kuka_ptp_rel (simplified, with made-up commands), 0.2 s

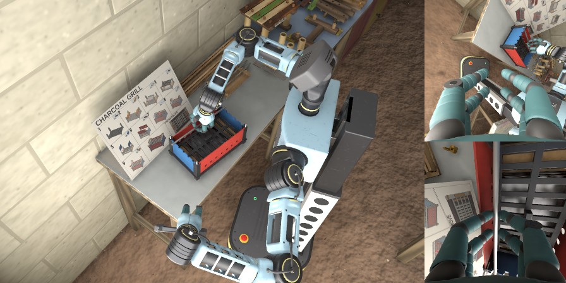R joints 93 22 -97 108 -103 90 115, 439 -40 913, 23 -12 -97, -85 46 -26, 7, tips 19 -11 131, 19 13 131, -19 12 131, -19 -11 131. L joints 124 109 -92 102 -52 112 -67, 302 433 1100, 13 -63 -77, 14 -75 64, 20, tips 19 18 131, 19 -18 131, -19 -18 131, -19 18 131. Torso joints 662. Base. Camera 142 840 2157, 15 -54 -83, -95 -31 3

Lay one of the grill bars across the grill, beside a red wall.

R: GRIP(11.4)
R: SET_thumb({thumb_x 0.0, thumb_y -1.8, thumb_z 0.0})
R: SET_ring({ring_x 0.0, ring_y -1.3, ring_z 0.1})
L: GRIP(20.1)
